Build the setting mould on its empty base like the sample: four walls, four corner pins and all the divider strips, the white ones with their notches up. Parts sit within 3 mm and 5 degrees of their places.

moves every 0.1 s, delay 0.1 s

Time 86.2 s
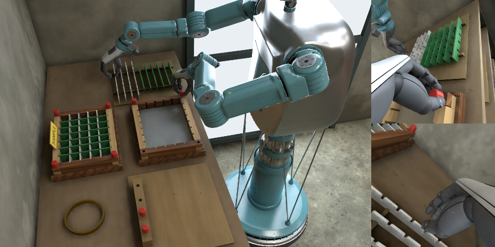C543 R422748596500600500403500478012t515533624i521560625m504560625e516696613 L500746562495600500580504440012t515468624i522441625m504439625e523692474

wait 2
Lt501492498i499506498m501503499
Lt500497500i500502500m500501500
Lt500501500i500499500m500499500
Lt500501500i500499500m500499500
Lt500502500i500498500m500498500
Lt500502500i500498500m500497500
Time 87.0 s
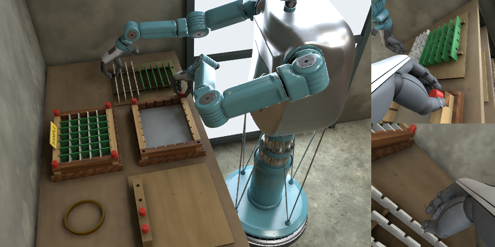C543 R422748596500600500403500478012t515533624i521560625m504560625e516696613 L500747563495600500580504440016t515469625i522439626m504437625e523692474

Lt500506500i500492500m500494500
Lt500510500i500490500m500492500
Lt500511499m500495500
Lm500497500
Lt500501500
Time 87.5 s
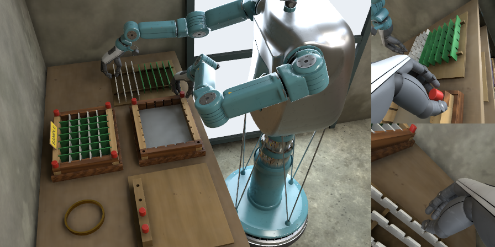C543 R422748596500600500403500478012t515533624i521560625m504560625e516696613 L500747562495600500580504440034t515479624i522430626m504430625e523692474

Lt500498500
L500498500
L500489500t500498500
L499479497
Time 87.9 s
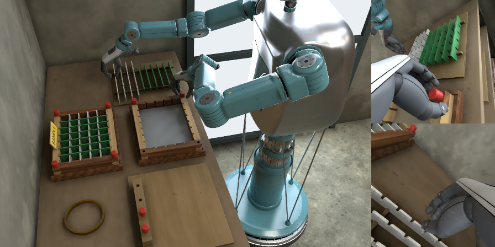C543 R422748596500600500403500478012t515533624i521560625m504560625e516696613 L500747562495600500580504440034t515479624i522429626m504429625e523692474

L496477484
L493481469
L490489456e502488457
L489496450500499499500e506490453
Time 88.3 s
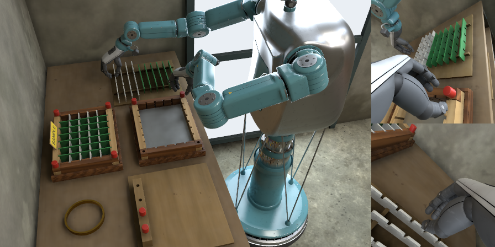C543 R422748596500600500403500478012t515533624i521560625m504560625e516696613 L498739556495600501580504440033t515477624i522429626m504429625e522688467

L489500448500498499500e510492452
L489500449500498499500e514492454
L488500449500498499500e517491456
L488500448500498499500e519490458
